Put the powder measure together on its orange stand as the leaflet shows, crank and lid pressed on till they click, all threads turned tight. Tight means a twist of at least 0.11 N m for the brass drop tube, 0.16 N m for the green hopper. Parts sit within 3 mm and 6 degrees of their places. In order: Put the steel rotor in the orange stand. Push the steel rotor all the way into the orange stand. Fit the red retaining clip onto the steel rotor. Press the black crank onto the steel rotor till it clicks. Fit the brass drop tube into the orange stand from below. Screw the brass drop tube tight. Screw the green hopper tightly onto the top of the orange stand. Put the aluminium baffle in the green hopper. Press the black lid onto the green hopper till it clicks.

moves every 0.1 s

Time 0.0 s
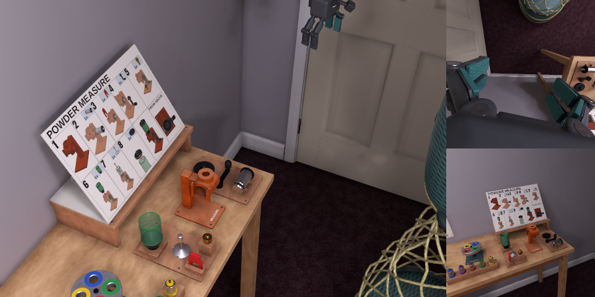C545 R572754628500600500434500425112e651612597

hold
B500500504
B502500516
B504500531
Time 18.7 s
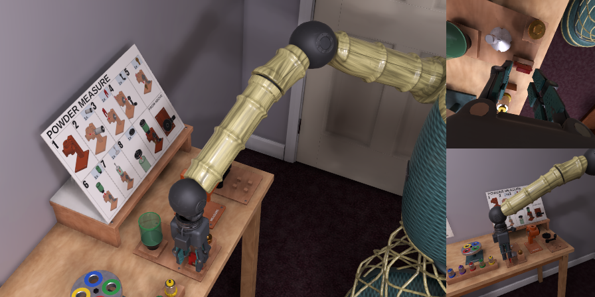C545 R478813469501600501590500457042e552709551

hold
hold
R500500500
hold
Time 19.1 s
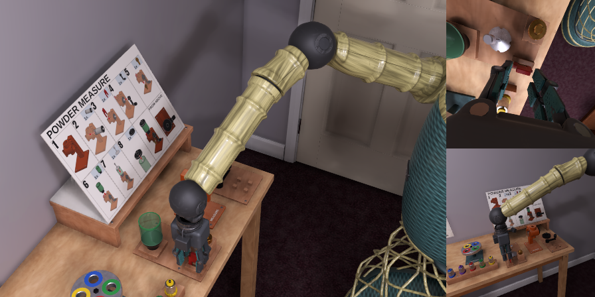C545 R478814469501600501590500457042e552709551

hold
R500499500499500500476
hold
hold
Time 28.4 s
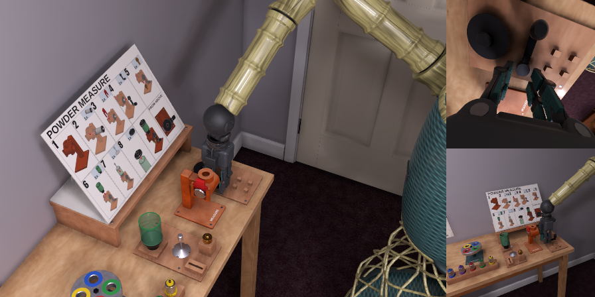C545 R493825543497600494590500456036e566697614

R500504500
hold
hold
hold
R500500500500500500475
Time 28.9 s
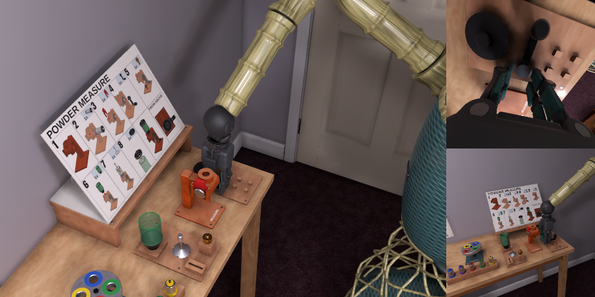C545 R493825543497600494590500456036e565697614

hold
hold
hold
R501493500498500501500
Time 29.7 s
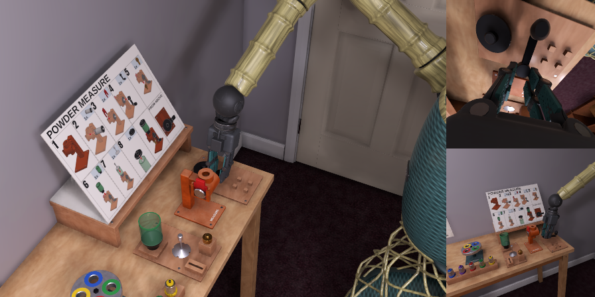C545 R494814545486595471590500456025e574696629

R506479505472500513500
R506483504472500514500
R506485503472500514500
R505486503473500513500
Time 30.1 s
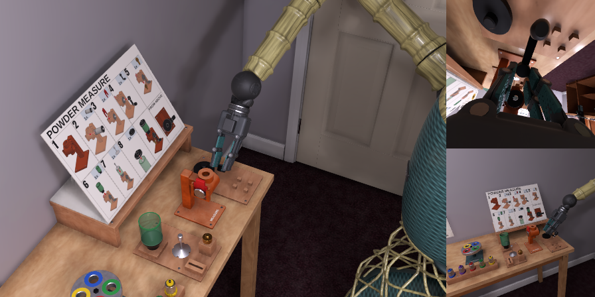C545 R497806546469571436590500456025e588713660

R504488504477500511500e525565549
R503490503480500509500e521561537
R503491500482500509500e519564531
R501493500484500508500e516561524
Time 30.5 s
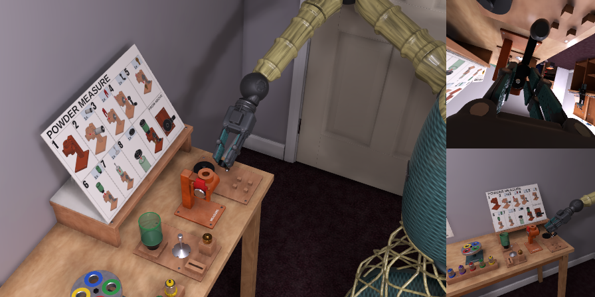C545 R498802547461545420590500456025e598739677

R500495500486500507500e513559518
R500495497487500506500e511557513
R500495496487500506500
R499495496487500506500e509560505
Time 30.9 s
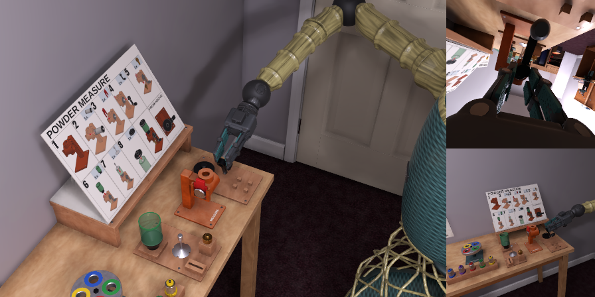C545 R498800545458525413590500456025e602763683

R497495495487500506500e507557501
R497496492488500506500e505558497
R497498491488500506500e504561493
R496496493488501506500e504558490
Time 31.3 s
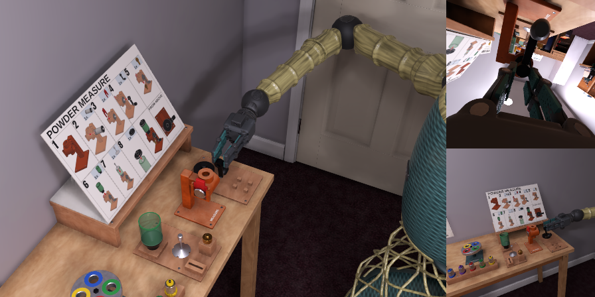C545 R497797542457506410590500456025e604786682

R496497493489501505500e503553488
R497498494492500504500
R499499496495500503500
R500499498
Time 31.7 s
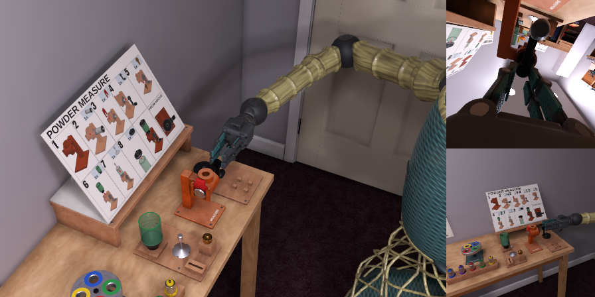C545 R496797541456494410590500456025e606803678

R500499498499500500500
R500500498499500500500
hold
hold
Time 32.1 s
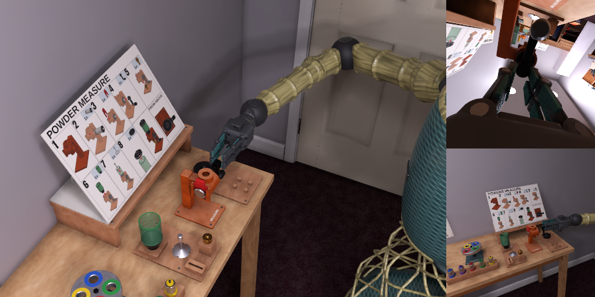C545 R495796540456493411590500456025e606805677

hold
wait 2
R500500499
R501501497
R501502496499499500500
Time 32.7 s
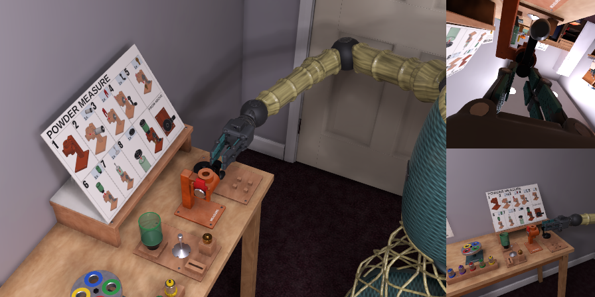C545 R496797540456493410590500456025e606805677

R501503496
R500503496
R499501496
R498500495
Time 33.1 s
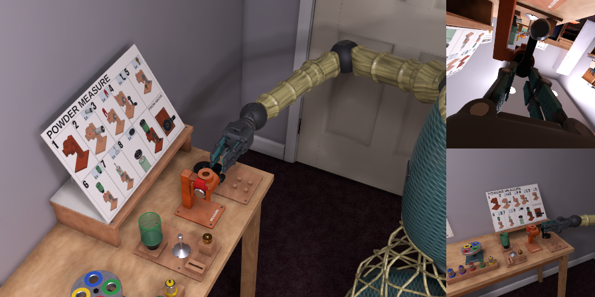C545 R496798538457492410590499457025e605808676

R498499495
R498499495
R498500495
R497500495
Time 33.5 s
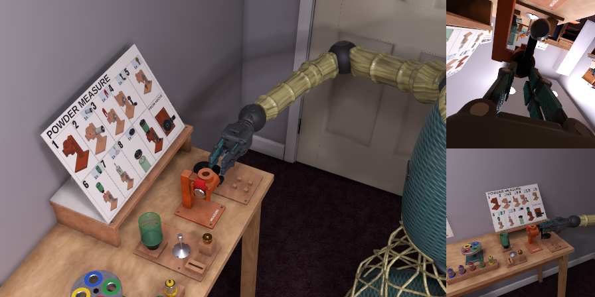C545 R495798536457492410590499457025e603807675

R497500495
R498500495
R499500495
R498500495
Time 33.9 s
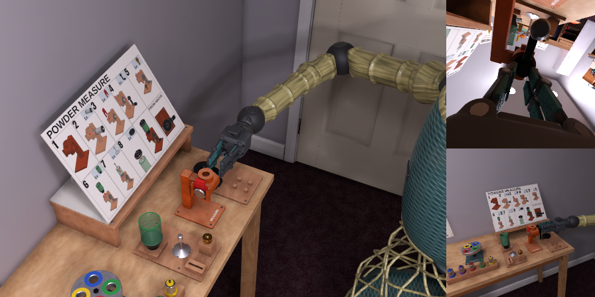C545 R494798534457492410590499457025e601808674

R498500495
R498500495
R498499495
R498499494
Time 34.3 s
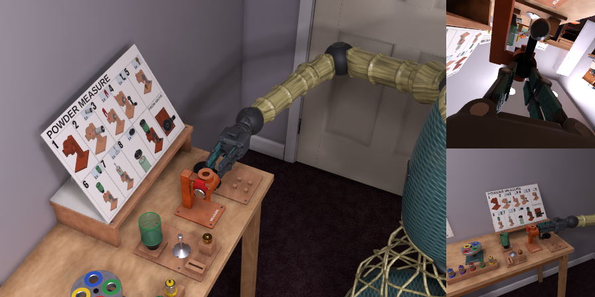C545 R493798533457493410590499457025e600807673

R498500493
R497500492
hold
R497500492
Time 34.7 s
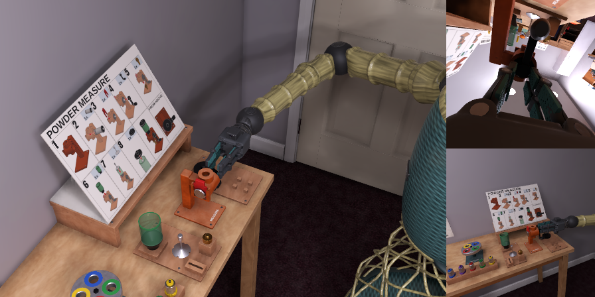C545 R493798532457493410590499457025e599807672

hold
hold
R499499496
R500500499499500501515
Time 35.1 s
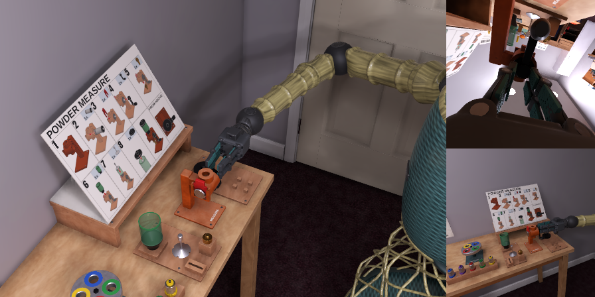C545 R493798532457493410590499457025e599807672

R501500499
hold
R500499500500500500500
R501499503
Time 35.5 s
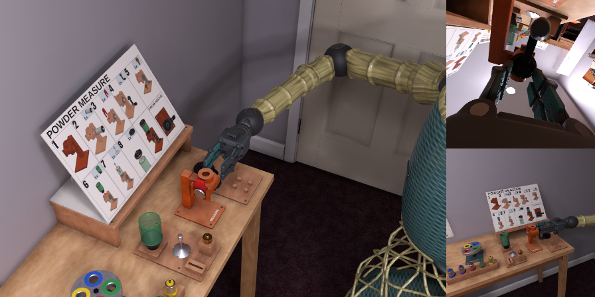C545 R493798532457492410590499457040e599808672

R507500512
R514500519501502499500
R517499511503511497500
R517499499505519494516
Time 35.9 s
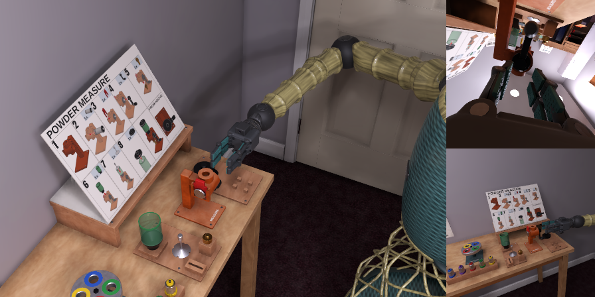C545 R499798537447496416585498447040e606804678

R516500490506523493500e492452510
R513500486506524493500e479455499
R511502483506524492500e468464489
R509502482506524492500e459473478
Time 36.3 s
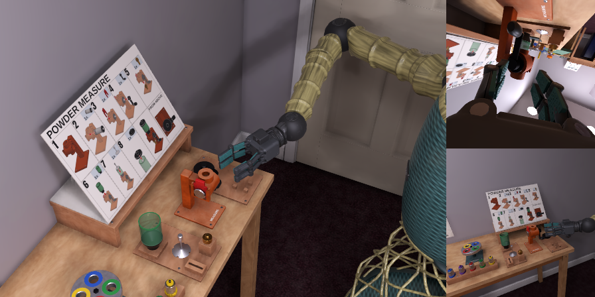C545 R504798532420510440560496420056e598786678

R508502480506524492500e452485468
R507502479506524492500e447495458
R504503476505524492500e442500448
R502503474504524492500e441503439
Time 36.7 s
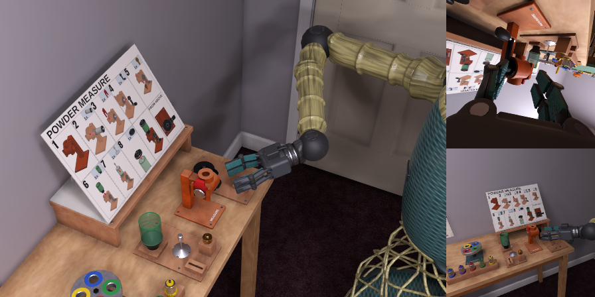C545 R507800523407523473527498404056e577783661

R499504472502524493500e443506430
R496504470501524494500e448511426
R493505468501523494500e455514423
R493505470500520495500e465511432
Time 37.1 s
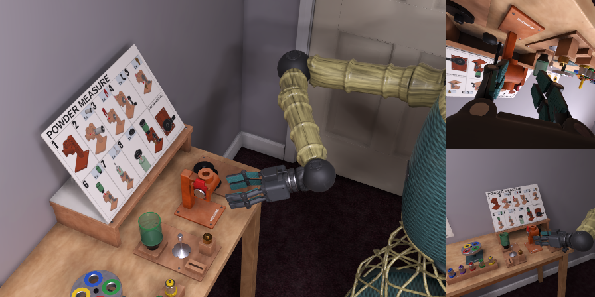C545 R505802511406532506493499400056e555787631

R495503478500513497500e479509453
R497501487500508499500
R498501491500506499500
R497502490500505499500
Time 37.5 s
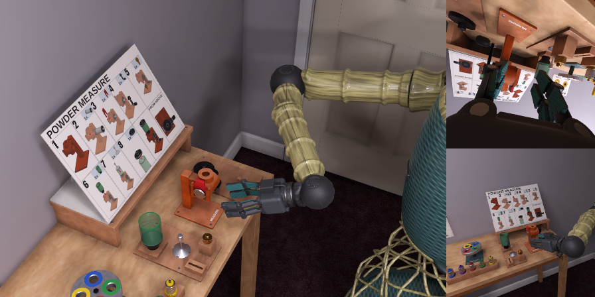C545 R503802505408534518481500402056e548789616

R497502490500505499500
R498502491499505499500
R497501491499505499500
R497501490500505499500
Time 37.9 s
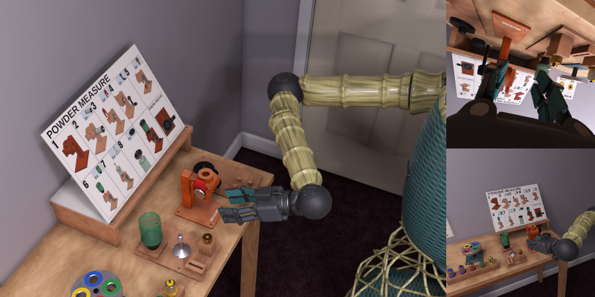C545 R502803501410536525473499404056e546791608

R498502487500504499500e490476481
R499502487500504499500e486443481
R498501490500505499500e487426478
R492504480500507498500
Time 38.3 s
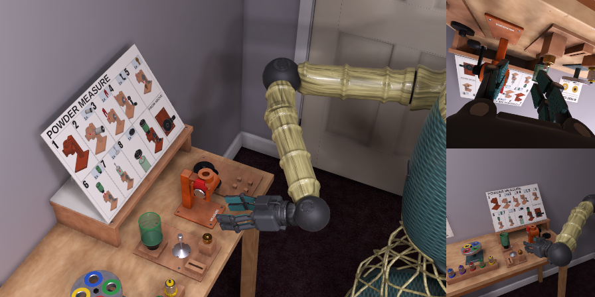C545 R501804496412536532466500406056e541770598

R486508466500509497500
R487509466500507498500
R492506476500504500500
R496502489
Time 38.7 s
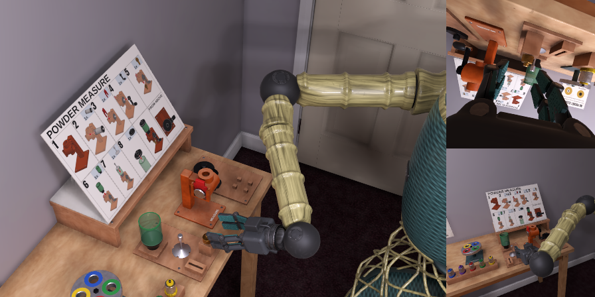C545 R496807483416537540457500410056e538767580

R498501495
R499501498
hold
hold
hold
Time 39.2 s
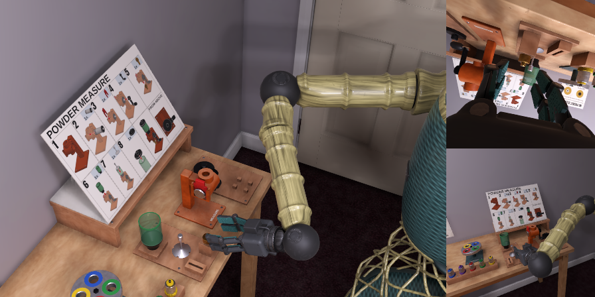C545 R495808483416537540457500410056e538767579

hold
hold
hold
R500500501
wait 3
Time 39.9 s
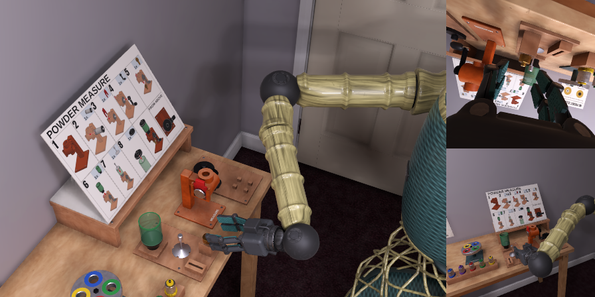C545 R495808483416538540457500410056e538767579

R492505504500500499484
R483511507
R482512508499501500500
R486509506
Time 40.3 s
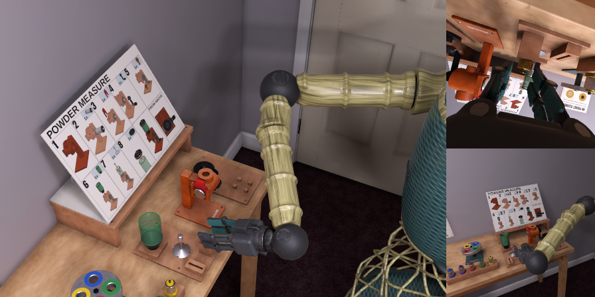C545 R489812486417538540456500410040e538768581

R492505503
Re501431485
R500500500
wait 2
R500500500500500500471
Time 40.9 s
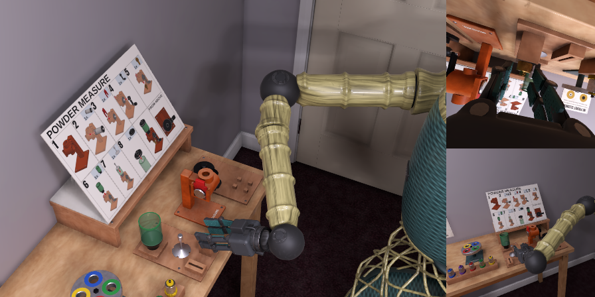C545 R488813486417538540456500410040e538769582

hold
hold
hold
hold
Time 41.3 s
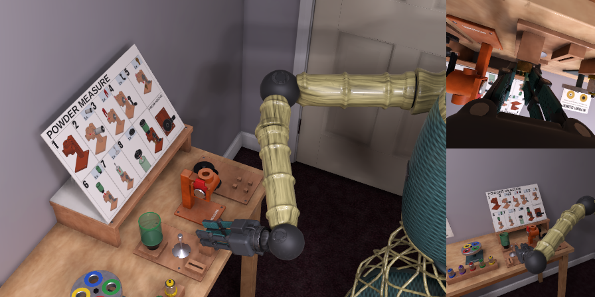C545 R488813486417538540456500410024e538769582

hold
R500496500
R500491500
R501484500
R501477499
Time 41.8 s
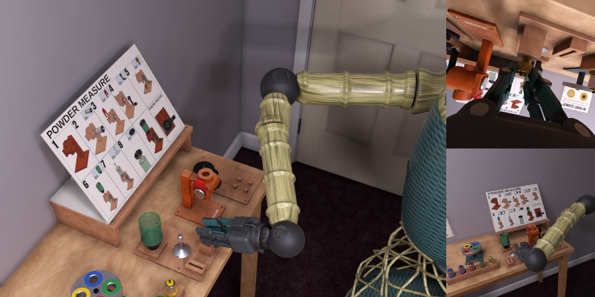C545 R488809486417538540456500410024e538766582

R502477500e501453494
R505485502e502450495
R508491502e502473499
R509499503e501488501
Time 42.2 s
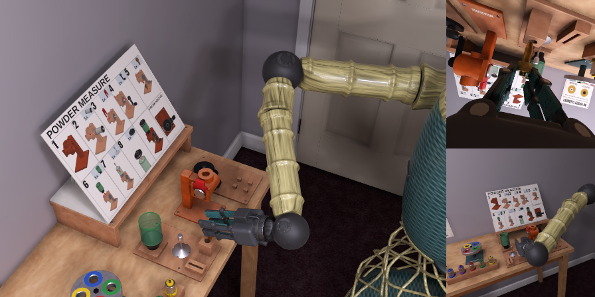C545 R490802487417538540456500410024e539751581

R507502503e501488499
R505504501e501489497
R502504499e502487496
Re502486496
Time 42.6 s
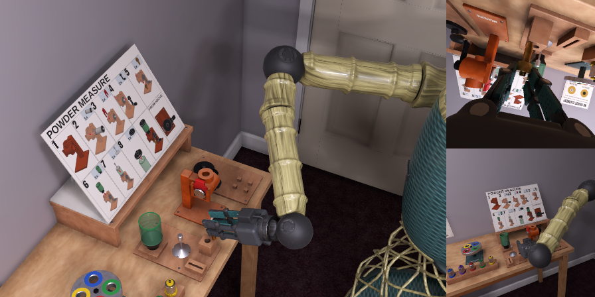C545 R492804488417538540456500410024e539746579

R500501500500500500510
hold
hold
hold
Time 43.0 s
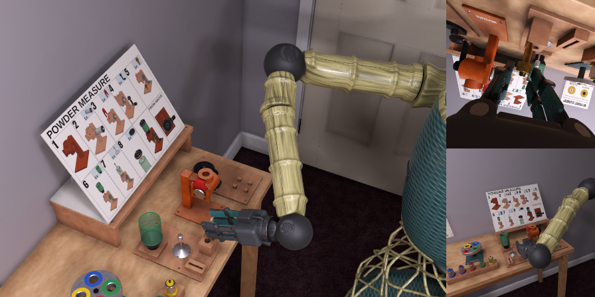C545 R492804488417538540456500410035e540744579

R502505499e501493496
R506514497e501489489
R508519495e501489485
R508518495e502486483
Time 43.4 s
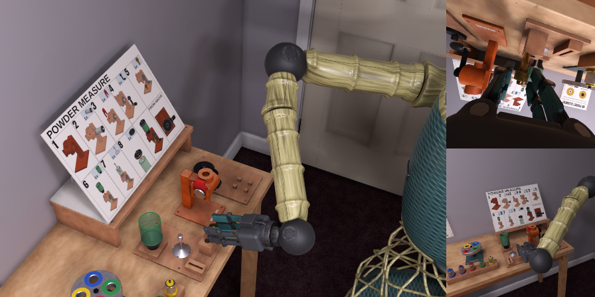C545 R494809487417538540456500410035e540740574

R505513498500500499500e502488488
R503506499e501494494
hold
hold
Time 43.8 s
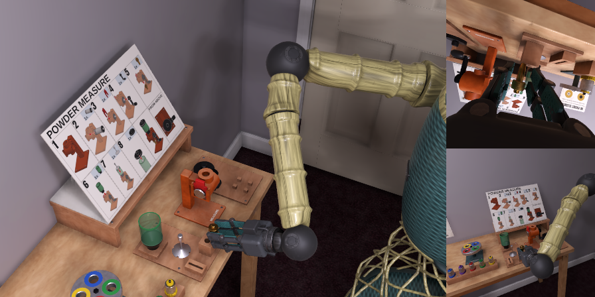C545 R495813486417538540456500410035e540737571

R500500500
hold
hold
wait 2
R500500499
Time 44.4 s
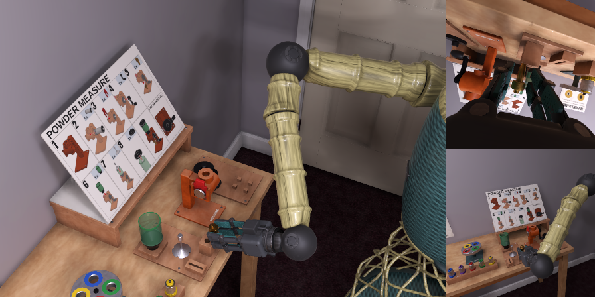C545 R495813486417539540456500410035e540737571

hold
hold
hold
R500499500500500500476
hold
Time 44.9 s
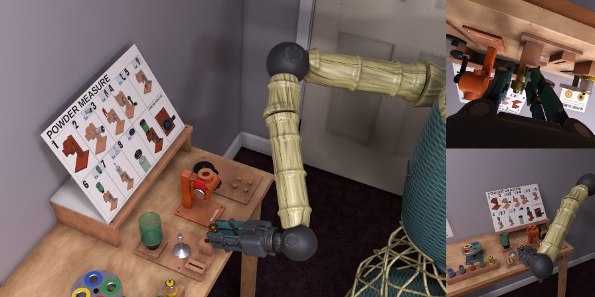C545 R495813486417539540456500410026e540737571

hold
hold
R502497504
R506492512e503488510
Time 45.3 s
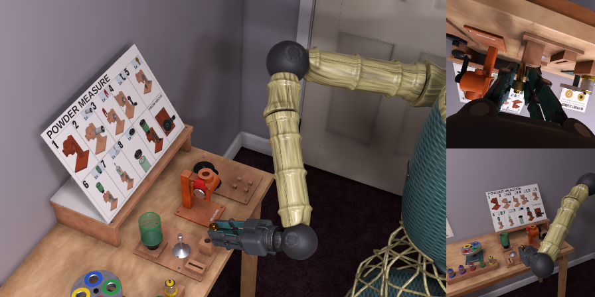C545 R496812487417539540456500410025e541737571

R508494523500502500500e508470506
R509502533500505500500e511461500
R505511537500513500500e508472493
R497519537500522499500e503490484
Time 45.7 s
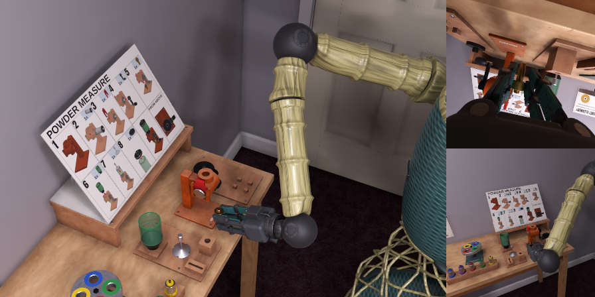C545 R498814502423538551445500417025e544724572

R489520533500523499500e502495480
R484514529500516500500e501498491
R484506524500508500500
R485503519
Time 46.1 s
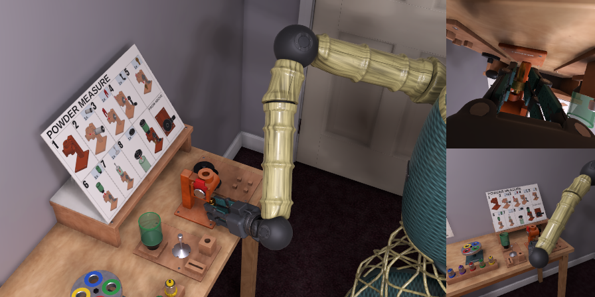C545 R491819514435538566429500430025e544723569

R490502511500501500500
R495500505
hold
hold
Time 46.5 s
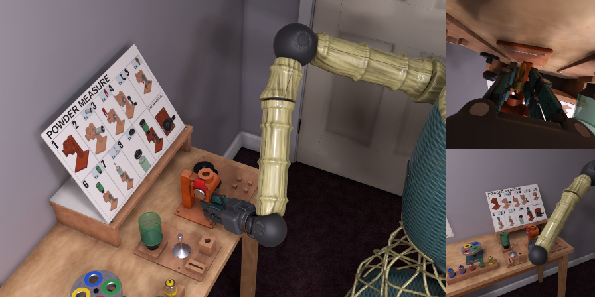C545 R489820516436538566428500430025e544723571

hold
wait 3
R499499501
R499498501
R499497501500500501500
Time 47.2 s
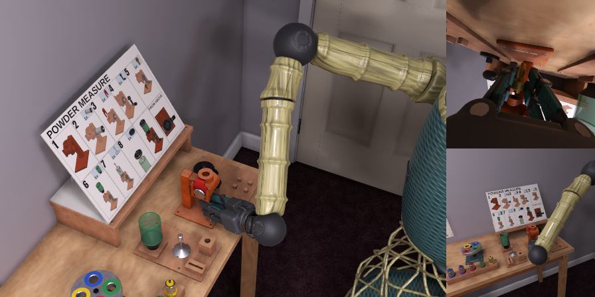C545 R489819517436538566428500430025e544723571

R498497501
hold
R500497500
R500497500
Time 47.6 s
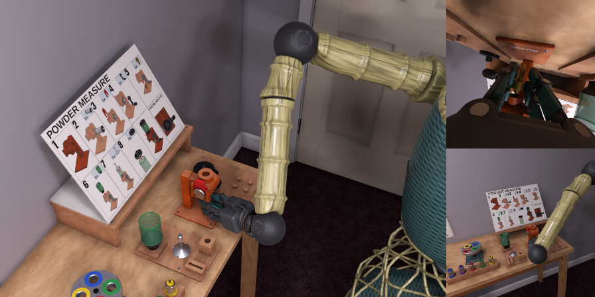C545 R488818517435538566428499430025e545722572

R500497500
R500497500
R500496500
hold
